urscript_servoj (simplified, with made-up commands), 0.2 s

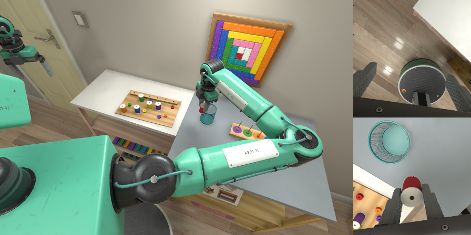R joints 117 90 -110 117 -87 95 -78, 432 -504 178, 1 1 -100, -97 -26 -1, 31. L joints 111 40 -97 87 -75 97 -133, 637 238 296, 0 0 -100, 0 -100 0, 110. Torso joints 636. Base. Camera -77 -271 753, 62 -13 -77, -17 -98 2
right: servoj([2.0358, 1.5779, -1.9171, 2.0348, -1.5171, 1.6618, -1.3694])
right: rq_move(182)
left: servoj([1.9287, 0.7034, -1.6923, 1.5228, -1.3045, 1.6938, -2.3217])
left: rq_move(0)
set_torso([0.636])
set_base([0.000, 0.000, 0.0000])

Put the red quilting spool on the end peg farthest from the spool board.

right: servoj([2.0700, 1.6844, -1.9055, 1.9972, -1.5515, 1.7296, -1.5046])
right: rq_move(190)
left: servoj([1.9309, 0.7018, -1.6916, 1.5200, -1.3032, 1.6968, -2.3227])
set_torso([0.634])
set_base([0.000, 0.000, 0.0003])
